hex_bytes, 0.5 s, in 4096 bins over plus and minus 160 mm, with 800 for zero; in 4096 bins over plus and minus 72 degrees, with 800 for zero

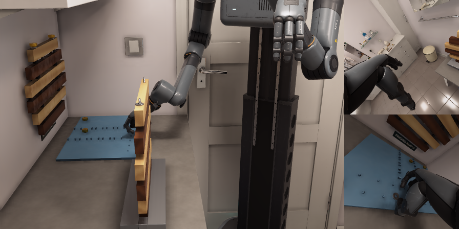R -149 591 1456, -3 100 1, -94 -3 34, 17, tips 17 23 108, 26 69 109, 6 44 74, -13 40 66. L 263 162 918, 0 100 0, 23 0 97, 96, tips 17 13 122, 29 -106 123, 6 -107 125, -18 -107 121. Camera 627, -1 33 94, 100 2 0

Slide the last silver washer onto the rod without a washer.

7FC802897800800800D24800800800800800800800800800800800800800800800800800800000800800800800800800800800800800800800
